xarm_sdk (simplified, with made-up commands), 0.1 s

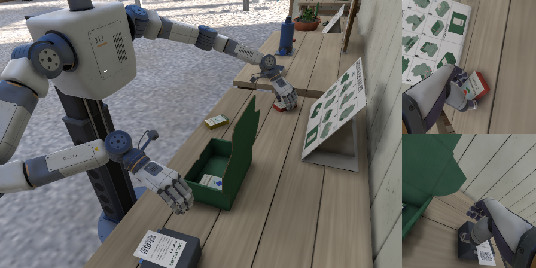R 508 -287 129, 40 -6 -91, 90 -14 41, 46, tips 15 16 124, 21 77 125, 4 77 125, -13 78 121, -27 80 110. L 648 517 17, 22 22 -95, -72 69 -1, 51, tips 15 -12 125, 21 -78 126, 4 -78 126, -13 -78 122, -27 -75 109. Base. Camera 793 -682 688, -38 72 -58, 91 41 -7
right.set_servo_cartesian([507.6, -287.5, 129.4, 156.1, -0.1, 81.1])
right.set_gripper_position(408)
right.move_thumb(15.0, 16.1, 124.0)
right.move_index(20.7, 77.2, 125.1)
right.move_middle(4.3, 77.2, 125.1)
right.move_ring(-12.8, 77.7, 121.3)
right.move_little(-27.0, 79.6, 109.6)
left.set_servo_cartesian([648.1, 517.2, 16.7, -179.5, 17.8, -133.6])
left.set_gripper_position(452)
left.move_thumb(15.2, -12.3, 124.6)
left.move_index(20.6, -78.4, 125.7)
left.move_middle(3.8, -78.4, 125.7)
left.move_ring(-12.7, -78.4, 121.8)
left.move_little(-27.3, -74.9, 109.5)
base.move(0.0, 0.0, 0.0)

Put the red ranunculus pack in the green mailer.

right.set_servo_cartesian([507.9, -287.2, 129.3, 156.1, -0.1, 81.1])
right.set_gripper_position(405)
right.move_thumb(15.1, 16.8, 123.9)
right.move_index(20.7, 76.7, 125.0)
right.move_little(-27.1, 79.7, 109.5)
left.set_servo_cartesian([648.1, 517.2, 26.7, -179.7, 17.8, -133.7])
left.set_gripper_position(318)
left.move_thumb(15.2, -23.5, 123.5)
left.move_index(20.6, -69.9, 124.2)
left.move_middle(3.9, -74.4, 125.1)
left.move_ring(-12.6, -77.4, 121.7)
left.move_little(-27.4, -74.7, 109.5)
base.move(0.0, -0.1, 0.0)
